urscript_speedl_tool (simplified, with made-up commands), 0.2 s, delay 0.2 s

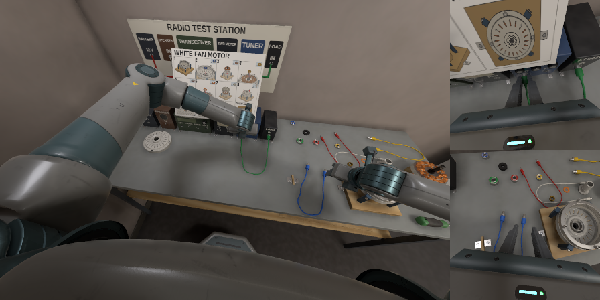R 464 577 287, 25 85 47, 89 0 -46, 37. L 93 614 556, 8 85 52, 99 0 -16, 15. Base. Camera 664, 0 81 59, 100 0 0

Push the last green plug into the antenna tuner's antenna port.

right: speedl(in_tool([0.001, -0.001, 0.003, 0.00, 0.00, 0.00]), a=5)
right: rq_move(182)
left: speedl(in_tool([-0.020, -0.001, -0.011, 0.00, 0.00, 0.00]), a=5)
left: rq_move(255)
set_base([0.000, 0.000, 0.00])
